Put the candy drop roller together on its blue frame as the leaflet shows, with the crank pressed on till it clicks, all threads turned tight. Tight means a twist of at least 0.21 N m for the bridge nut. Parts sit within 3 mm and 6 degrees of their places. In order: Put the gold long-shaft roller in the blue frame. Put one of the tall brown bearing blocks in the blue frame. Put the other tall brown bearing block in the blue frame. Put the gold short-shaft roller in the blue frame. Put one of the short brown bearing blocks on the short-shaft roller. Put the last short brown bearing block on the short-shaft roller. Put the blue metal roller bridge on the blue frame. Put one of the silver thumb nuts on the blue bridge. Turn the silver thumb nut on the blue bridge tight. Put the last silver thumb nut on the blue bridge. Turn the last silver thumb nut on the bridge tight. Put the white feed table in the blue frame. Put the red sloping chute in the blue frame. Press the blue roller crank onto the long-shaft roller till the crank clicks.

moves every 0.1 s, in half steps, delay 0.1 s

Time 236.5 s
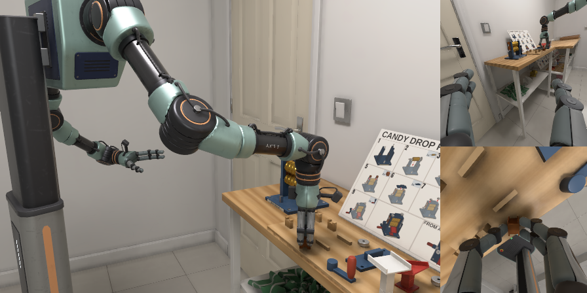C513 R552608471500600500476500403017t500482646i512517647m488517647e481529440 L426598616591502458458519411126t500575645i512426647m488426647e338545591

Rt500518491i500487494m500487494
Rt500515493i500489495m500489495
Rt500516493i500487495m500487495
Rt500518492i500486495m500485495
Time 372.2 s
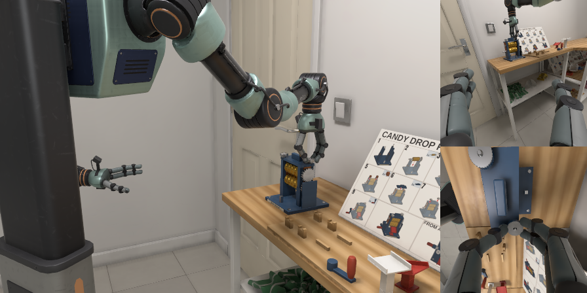C513 R569575541501600499592500540018t500483645i512518646m488517646e521526478 L420598561600502491491519402126t500575645i512426647m488426647e346545507

R500496498502514500500
R498498498500500500500
hold
hold
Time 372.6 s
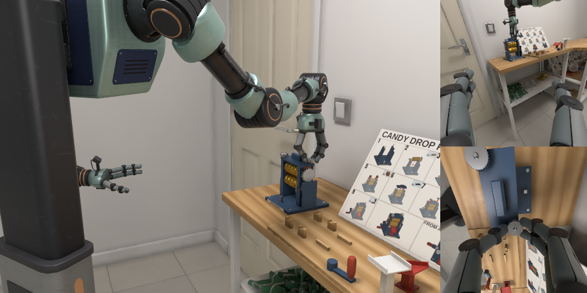C513 R569575541500600499593500537018t500483645i512518646m488517646e522526478 L420598561600502491491519402126t500575645i512426647m488426647e346545507

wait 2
Rt500516493i500488496m500487495
Rt500507497i500495498m500494498
Rt500499500i500501500m500501500
Rt500498500i500502500m500502500
Rt500497500i500503500m500502500
Rt500497500i500504500m500503500
Rt500495500i500504500m500504500
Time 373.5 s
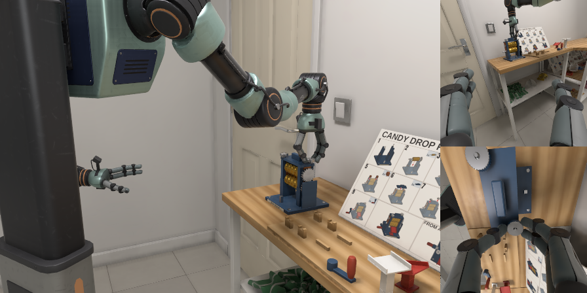C513 R569575541500600499593500536023t500480645i512520646m488520647e521526478 L420598561600502491491519402126t500575645i512426647m488426647e346545507

Ri500504500m500504500
Ri500501500m500502500
hold
Rt500498500i500501500m500502500
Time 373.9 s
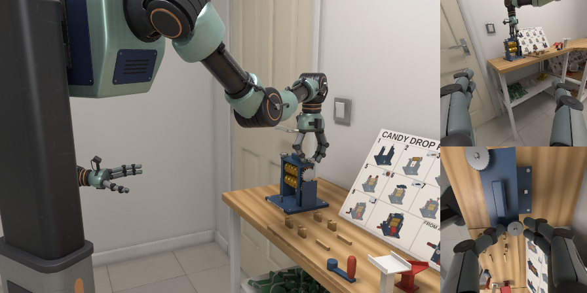C513 R569575541500600499593500536031t500476645i512524646m488524647e521526478 L420598561600502491491519402126t500575645i512426647m488426647e346545507

R502482494t500489500i500510500m500510500
R504462490500504500500t500481500i500518500m500518500
R511456476502518498500i500517500m500517500
R520462453502532498500
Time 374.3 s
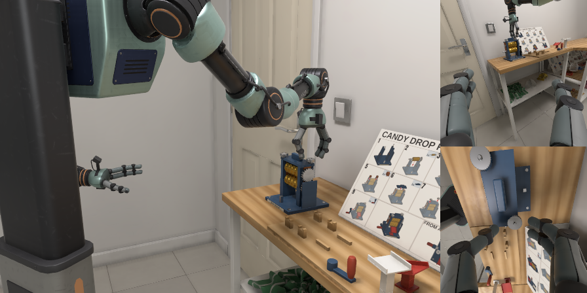C513 R570572540500600499594500535048t500467645i512532647m488532647e522526478 L420598561600502491491519402126t500575645i512426647m488426647e346545507

R529478433502544498500
R537496418502556498500
R542508410502562498500
R544512408502564498500
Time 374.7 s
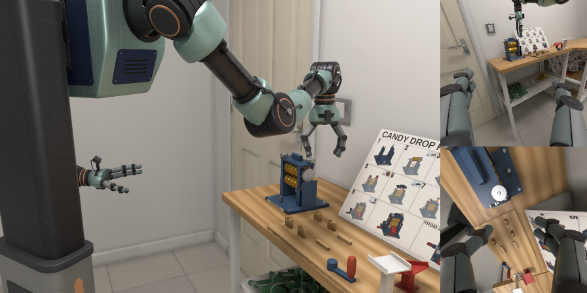C513 R577567525503600500600497498069t500456645i512543646m488543647e527529466 L419598561600502491491519402126t500575645i512426647m488426647e346545507

R544514406502566496500
R542514410502564496500
R540514410502562498500
R540514412502562498500
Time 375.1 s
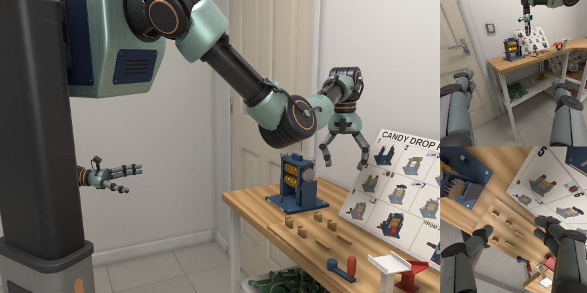C513 R587571505505600500587495451069t500456645i512543646m488543647e534530448 L420598561600502491491519402126t500575645i512426647m488426647e346545507

R537512420502556496500
R529510433502548496500
R524508445502538498500
R518506457502530498500
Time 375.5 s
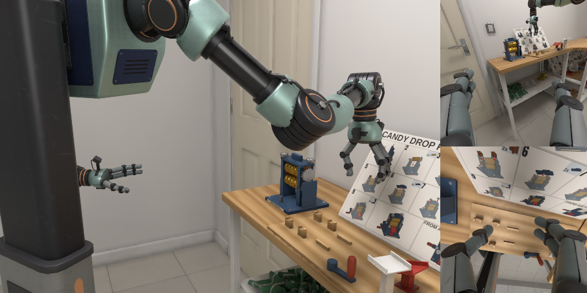C513 R594573491507600499564495423069t500456645i512543646m488543647e539526432 L420598561600502491491519402126t500575645i512426647m488426647e346545507

R511502474500518498500
hold
R498498498500502500500
hold
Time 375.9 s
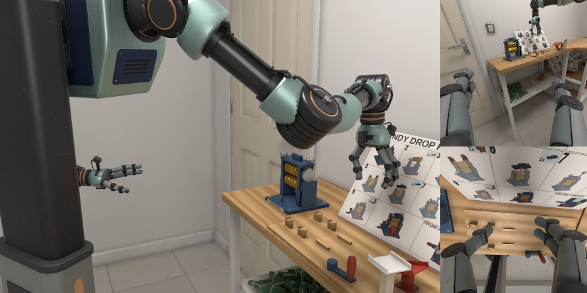C513 R598574485508600498552494415069t500456645i512543646m488543647e540524427 L420598561600502491491519402126t500575645i512426647m488426647e346545507

hold
B502503497
B507510490
B514520480
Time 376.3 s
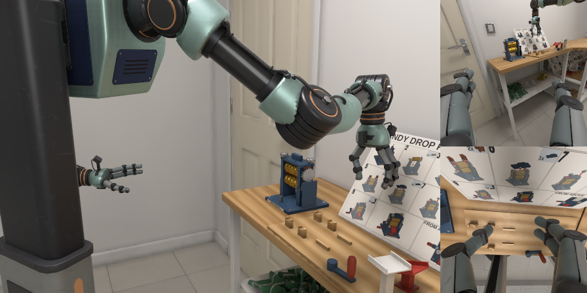C513 R597575484508600499551495414069t500456645i512543646m488543647e540524427 L420598561600502491490520402126t500575645i512426647m488426647e346545508

B521530470
B527538463
B532544456
B536548451
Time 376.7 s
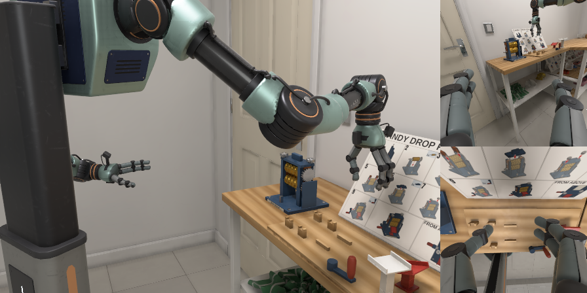C513 R594574483508600498544495410069t500456645i512543646m488543647e532524430 L423597573599502483483520403126t500575645i512426647m488426647e345545527

B538551448
B540552446
B539551446
B537549448
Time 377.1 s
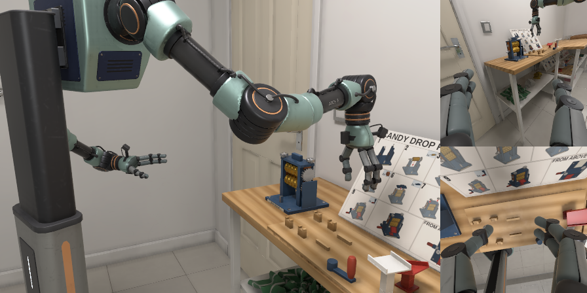C513 R587574481507600497529495405069t500456645i512543646m488543647e518524439 L433598598595502468468519407126t500575645i512426647m488426647e349545564

B535548451
B531542458
B526535464
B520528471
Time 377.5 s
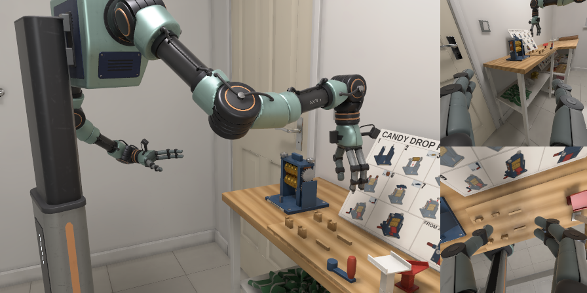C513 R580574481507600495514494401069t500456645i512543646m488543647e506524448 L446598621588501453453519414126t500575645i512426647m488426647e357545597

B513519480
B507510490
hold
hold
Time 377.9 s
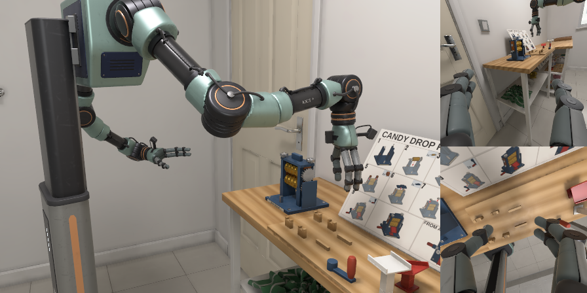C513 R578574481506600495509494401069t500456645i512543646m488543647e501524453 L451598627586502448449519416126t500575645i512426647m488426647e361545611

hold
hold
hold
hold
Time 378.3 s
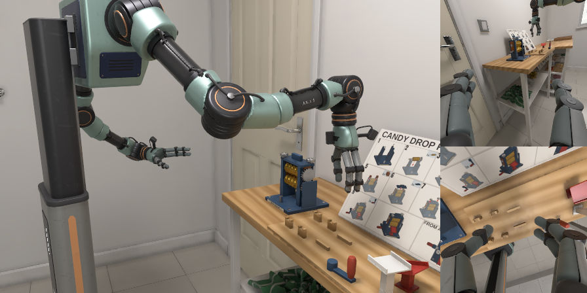C513 R578575480506600495509495401069t500456645i512543646m488543647e501524453 L451598626586502449449519416126t500575645i512426647m488426647e362545610

hold
hold
hold
R498498496500502500500
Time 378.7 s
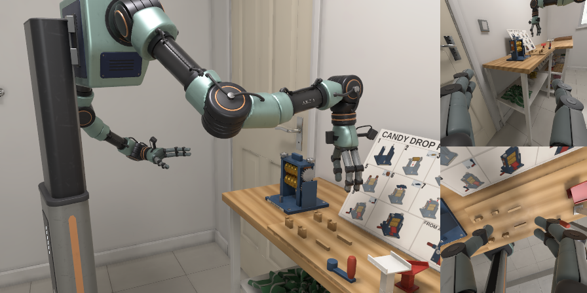C513 R578574481506600495509495401069t500456645i512543646m488543647e501524453 L451598626586502449449519416126t500575645i512426647m488426647e362545611

R497500482500512500500
R499500466500522498500
R498502446500532496500
R499502432500542496500
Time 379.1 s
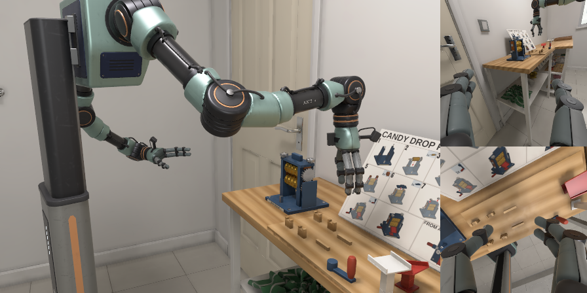C513 R578575475507600494497494400069t500456645i512543646m488543647e501522450 L451598626586502449449519416126t500575645i512426647m488426647e362545611

R499504418502550498500
R500506408502558496500
R500506404500562496500
R500506400500564496500
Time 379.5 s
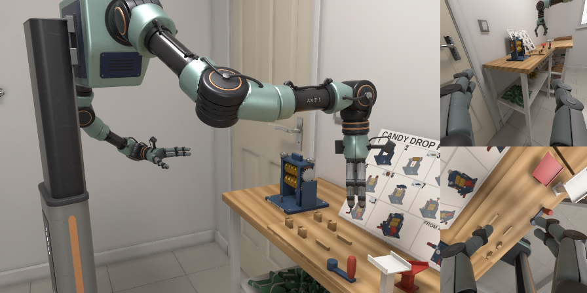C513 R579576460506600493464496407069t500456645i512543646m488543647e499515440 L451598626586502449449519416126t500575645i512426647m488426647e362545611

R498506402500562496500
R498506400500562496500
R498506406500560496500
R500504412500556494500
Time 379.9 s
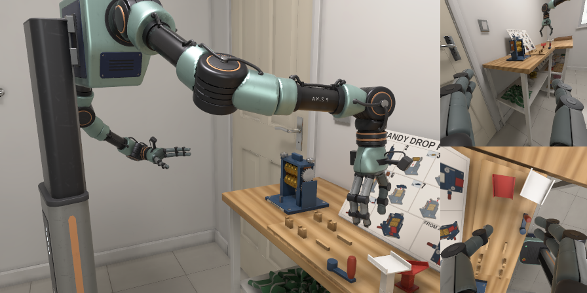C513 R579579435505599490421497439069t500456645i512543646m488543647e498508434 L451598626586502449449519416126t500575645i512426647m488426647e362545611

R499506426500548496500
R499508438500540498500
R498514456498528498500
R499516470498518498500
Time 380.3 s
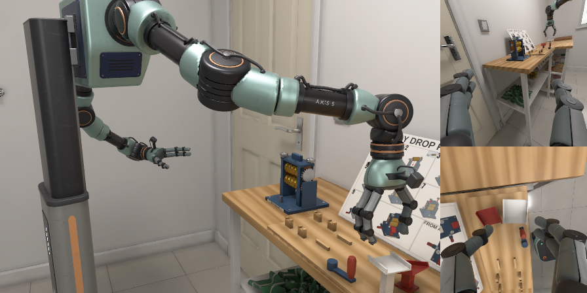C513 R580581419503599489405500469069t500456645i512543646m488543647e500506435 L451598626586502449449519416126t500575645i512426647m488426647e362545611

R497510484
hold
hold
hold
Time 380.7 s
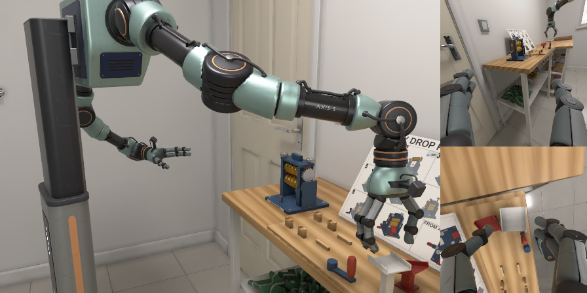C513 R580583417503599489403500474069t500456645i512543646m488543647e501507437 L451598626586502449449519416126t500575645i512426647m488426647e362545611

R498512500
R498526498
R498534498500500498500
R498532496
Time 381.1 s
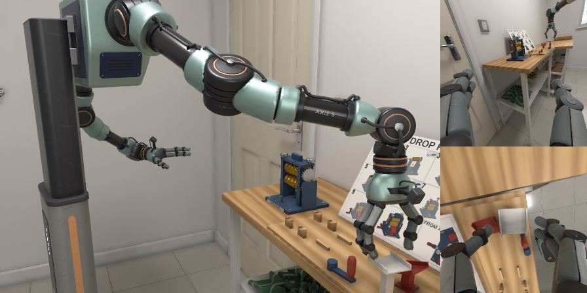C513 R580587416503599488403500474069t500456645i512543646m488543647e502509439 L451598626586502449449519416126t500575645i512426647m488426647e362545611

R498528498
R498520498
hold
R498500500
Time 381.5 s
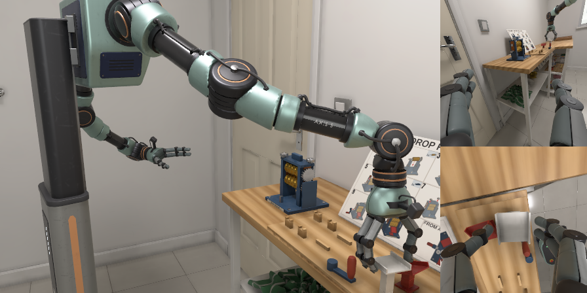C513 R580593416504599489403501474069t500456645i512543646m488543647e504511443 L451598626586502449449519416126t500575645i512426647m488426647e362545611

hold
Rt500505500i500496500m500496499
Rt500512500i500488500m500488499
Rt500509500i500493500m500494500
Rt500502500i500498500m500498500
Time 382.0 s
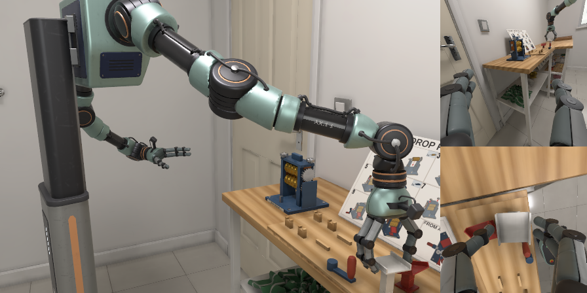C513 R580593416504599488403501474061t500461645i512539647m488539646e505511443 L451598626586502449449519416126t500575645i512426647m488426647e362545611

Rt500502500i500498500m500498500
Rt500515497i500488498m500488498
Rt500528492i500478495m500479495
Rt500532488i500475493m500475493
Rt500528491i500478495m500478495
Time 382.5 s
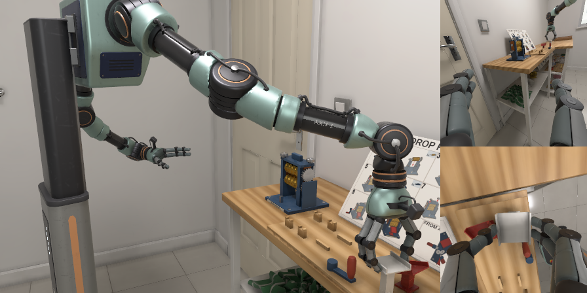C513 R580593416504599488403501474051t500466645i512534646m488534646e505511443 L451598626586502449449519416126t500575645i512426647m488426647e362545611

Rt500526492
Rt500523493i500480496m500480496
Rt500521494i500481496m500482496
Rt500520495i500482497m500483497
R496492500t500519495i500483497
R496474498m500484497
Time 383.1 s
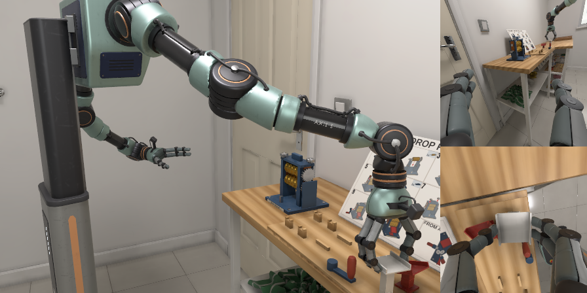C513 R580593416504599488403501474050t500467645i512534646m488534646e505511443 L451598626586502449449519416126t500575645i512426647m488426647e362545611

R498452498i500484497
R496432500t500518496
R498420508500498500500
R514428537500488500500m500485497
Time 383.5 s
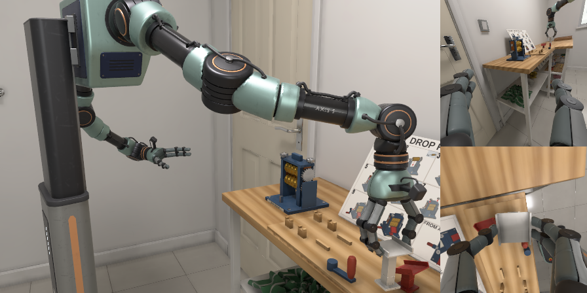C513 R580584415504599488403501474050t500467645i512534647m488534646e501508437 L451598626586502449449519416126t500575645i512426647m488426647e362545611

R533446571500476500500i500485497
R546466598500466500500
R552482608500462500500
R555490612500462500500
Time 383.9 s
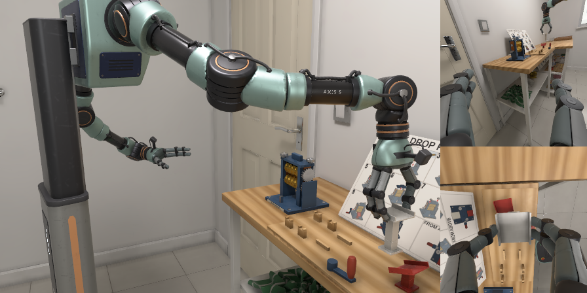C513 R588572432506599489411501455050t500466645i512534647m488534646e504507439 L451598626586502449449519416126t500575645i512426647m488426647e362545611

R553492612500460500500
R547490612500460500500
R543490614500460498500
R537490617500458498500
